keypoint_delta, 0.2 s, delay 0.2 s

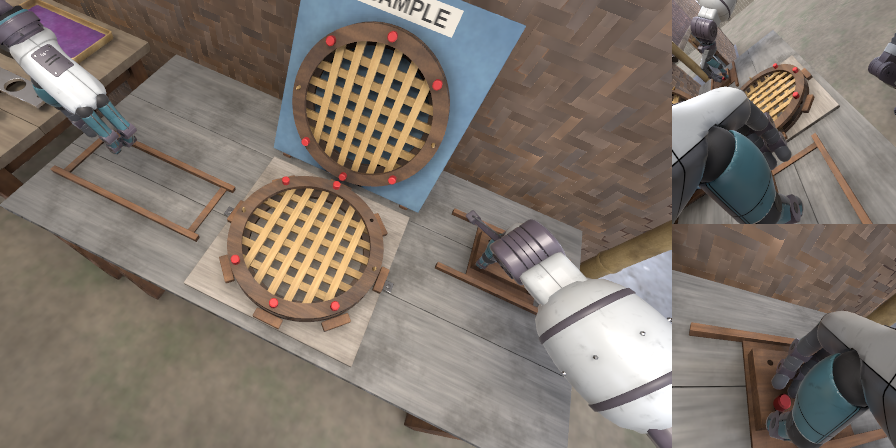R 457 679 301, 0 100 0, 82 0 57, 26, tips 22 35 153, 34 81 155, 9 81 154. L -364 527 436, 3 100 0, -89 2 45, 42, tips 21 -26 153, 29 -89 154, 6 -89 155. Base. Camera 729, 12 87 47, 99 -13 0

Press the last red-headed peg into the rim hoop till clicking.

R499502499504500503497500498t499501500i500499500m500500500 L500501500496501501504501497t500500500i500501500m500500500 B500500500
